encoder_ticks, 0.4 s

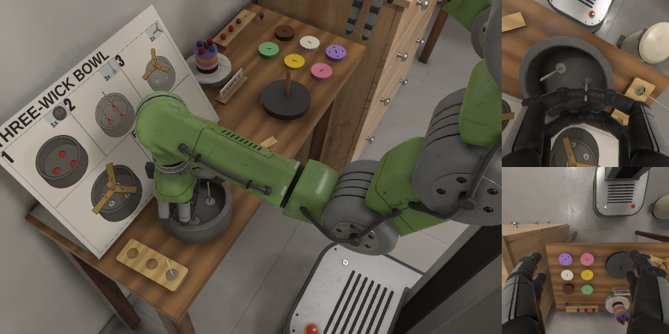R joints 27 -40 62 95 108 161 -8, 327 -322 217, 0 0 -100, 0 100 0, 126, tips 18 -74 147, 18 74 147, -18 74 147, -18 -74 147. L joints 5 0 13 86 138 122 67, 458 226 65, 0 0 -100, -40 92 0, 0, tips 18 7 129, 18 -7 129, -18 -6 130, -18 6 130. Torso joints 845. Base. Camera 146 521 793, 28 -50 -82, -86 -51 1
2351,1593,2755,3131,3280,3883,1952,126,18,-74,147,18,74,147,-18,74,147,-18,-74,147,2101,2046,2193,3026,3622,3433,2812,0,18,7,129,18,-7,129,-18,-6,130,-18,6,130,845,0,0,2048

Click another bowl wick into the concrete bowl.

2353,1590,2757,3133,3280,3883,1951,126,18,-74,147,18,74,147,-18,74,147,-18,-74,147,2100,2033,2207,3043,3605,3459,2796,0,18,4,128,18,-1,127,-18,-1,127,-18,1,127,845,0,0,2048
